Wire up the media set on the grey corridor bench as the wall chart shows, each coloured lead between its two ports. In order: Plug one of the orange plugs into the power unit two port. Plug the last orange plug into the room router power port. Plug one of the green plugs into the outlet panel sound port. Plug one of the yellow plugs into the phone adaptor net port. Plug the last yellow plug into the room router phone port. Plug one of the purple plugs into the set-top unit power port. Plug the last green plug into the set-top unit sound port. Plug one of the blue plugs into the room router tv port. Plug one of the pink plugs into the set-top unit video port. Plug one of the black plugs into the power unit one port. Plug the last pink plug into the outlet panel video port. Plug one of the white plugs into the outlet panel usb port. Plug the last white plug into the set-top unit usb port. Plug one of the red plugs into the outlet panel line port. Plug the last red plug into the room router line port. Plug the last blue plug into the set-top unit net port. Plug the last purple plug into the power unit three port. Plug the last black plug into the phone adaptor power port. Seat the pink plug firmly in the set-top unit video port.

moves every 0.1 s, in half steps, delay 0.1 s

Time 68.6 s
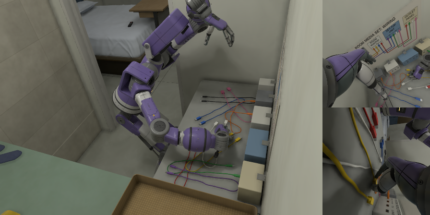C538 R553749489567564538455495589008t513531624i515563625m506544574r490540566e465703463 L545632526500600500408500538096t515512623i521394624m504394625r487393622e531629595

Rt502505500i500495500
Rt502505500i501495500
Rt502503500i501494500
Rt502504499i501495498m500500499
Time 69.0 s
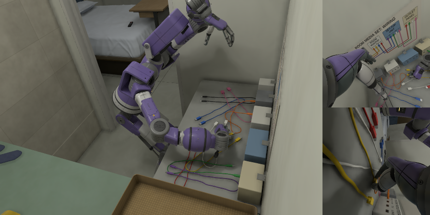C538 R553749489567564538455495589004t513533625i515560626m506544574r490540566e465703463 L545632526500600500408500538096t515512623i521394624m504394625r487393622e531629595

Rt503509497i502490496m500500497r500500498
Rt503514495i502487494r500500497
Ri502488496m500500497
R500494500i502487496m500500497r500500497
